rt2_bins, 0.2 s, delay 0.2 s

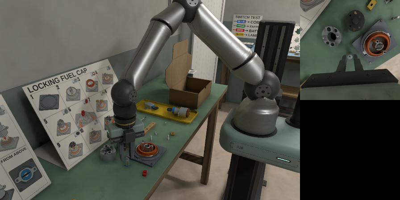R 390 -342 841, 0 0 -100, -81 59 0, 22. Base. Camera 915 37 1327, -80 -44 -40, -49 87 1

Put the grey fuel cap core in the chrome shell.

0 128 128 128 128 128 128 255 128 128 128
